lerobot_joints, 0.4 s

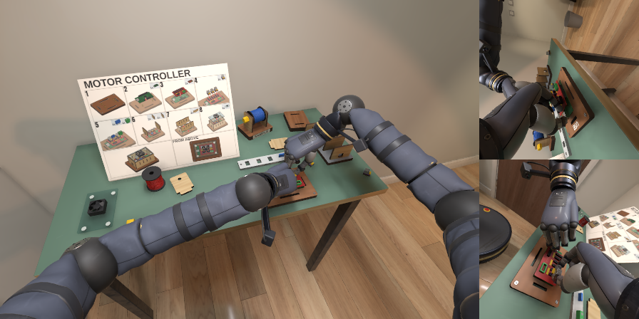R joints 44 49 -37 82 97 -86 -71, 525 -279 50, 1 5 -100, 1 100 5, 0, tips 15 37 123, 16 58 125, 7 45 62, -10 43 56, -22 42 51. L joints 52 -1 -77 91 18 -59 -12, 499 -206 43, 65 1 -76, -4 100 -2, 4, tips 15 -32 124, 16 -59 125, 6 -44 74, -10 -40 66, -21 -39 60. Torso joints 646. Base. Head -14 46. Camera 126 -17 560, 68 -16 -71, -23 -97 0
{"right_j1.pos": 44.3, "right_j2.pos": 48.8, "right_j3.pos": -36.6, "right_j4.pos": 81.7, "right_j5.pos": 97.3, "right_j6.pos": -86.3, "right_j7.pos": -71.0, "right_grip.pos": 0, "right_thumb_x.pos": 15.3, "right_thumb_y.pos": 37.5, "right_thumb_z.pos": 123.4, "right_index_x.pos": 15.8, "right_index_y.pos": 58.4, "right_index_z.pos": 125.0, "right_middle_x.pos": 6.7, "right_middle_y.pos": 45.3, "right_middle_z.pos": 62.3, "right_ring_x.pos": -10.3, "right_ring_y.pos": 42.8, "right_ring_z.pos": 56.0, "right_little_x.pos": -22.0, "right_little_y.pos": 41.7, "right_little_z.pos": 50.7, "left_j1.pos": 51.7, "left_j2.pos": -1.2, "left_j3.pos": -76.9, "left_j4.pos": 91.2, "left_j5.pos": 17.5, "left_j6.pos": -59.1, "left_j7.pos": -12.0, "left_grip.pos": 4, "left_thumb_x.pos": 14.6, "left_thumb_y.pos": -32.3, "left_thumb_z.pos": 124.5, "left_index_x.pos": 15.7, "left_index_y.pos": -58.6, "left_index_z.pos": 124.9, "left_middle_x.pos": 6.4, "left_middle_y.pos": -43.8, "left_middle_z.pos": 74.0, "left_ring_x.pos": -9.8, "left_ring_y.pos": -40.3, "left_ring_z.pos": 66.3, "left_little_x.pos": -21.2, "left_little_y.pos": -39.4, "left_little_z.pos": 60.0, "t1.pos": 646.4, "forward.pos": 0.0, "left.pos": 0.0, "turn_left.pos": 0.0, "pan.pos": -13.5, "tilt.pos": 45.6}

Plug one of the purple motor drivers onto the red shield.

{"right_j1.pos": 44.7, "right_j2.pos": 48.9, "right_j3.pos": -36.6, "right_j4.pos": 81.7, "right_j5.pos": 97.5, "right_j6.pos": -87.2, "right_j7.pos": -70.6, "right_grip.pos": 0, "right_thumb_x.pos": 19.2, "right_thumb_y.pos": 58.4, "right_thumb_z.pos": 114.9, "right_index_x.pos": 20.3, "right_index_y.pos": 34.5, "right_index_z.pos": 114.5, "right_middle_x.pos": 6.6, "right_middle_y.pos": 45.3, "right_middle_z.pos": 62.2, "right_ring_x.pos": -10.7, "right_ring_y.pos": 42.3, "right_ring_z.pos": 55.9, "right_little_x.pos": -21.6, "right_little_y.pos": 41.7, "right_little_z.pos": 50.5, "left_j1.pos": 51.7, "left_j2.pos": -1.5, "left_j3.pos": -77.4, "left_j4.pos": 90.2, "left_j5.pos": 17.9, "left_j6.pos": -59.2, "left_j7.pos": -12.2, "left_grip.pos": 7, "left_thumb_x.pos": 14.6, "left_thumb_y.pos": -32.4, "left_thumb_z.pos": 124.5, "left_index_x.pos": 14.7, "left_index_y.pos": -65.0, "left_index_z.pos": 126.3, "left_middle_x.pos": 6.3, "left_middle_y.pos": -42.9, "left_middle_z.pos": 73.9, "left_ring_x.pos": -9.8, "left_ring_y.pos": -40.4, "left_ring_z.pos": 66.5, "left_little_x.pos": -21.0, "left_little_y.pos": -39.5, "left_little_z.pos": 60.1, "t1.pos": 645.3, "forward.pos": 0.1, "left.pos": 0.0, "turn_left.pos": 0.0, "pan.pos": -13.5, "tilt.pos": 45.6}
